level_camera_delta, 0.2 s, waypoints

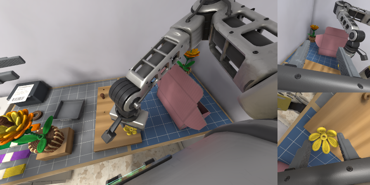R -29 401 146, 0 100 0, -94 0 33, 54. L -318 169 214, 92 2 39, 39 0 -92, 56. Base. Head -22 52. Camera 1299, 0 78 62, 100 0 0

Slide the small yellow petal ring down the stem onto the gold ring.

R512463528500497500495 L500500500 B500500500 E500500
